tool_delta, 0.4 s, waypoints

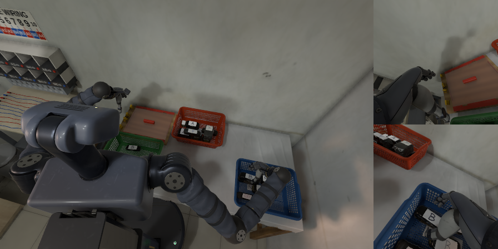R 378 940 356, -29 95 -13, 21 20 96, 70, tips 15 4 125, 24 89 125, 7 88 125, -10 41 60, -22 40 54. L -351 732 688, 0 100 0, 1 0 -100, 96, tips 15 12 123, 21 -106 124, 4 -106 125, -13 -107 122, -28 -104 102. Base. Camera 1780, 1 80 60, 100 -2 0

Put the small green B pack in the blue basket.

R576509466500500500526t500484499i499516498m500518501r500499503l501499503 L500500500 B500500500
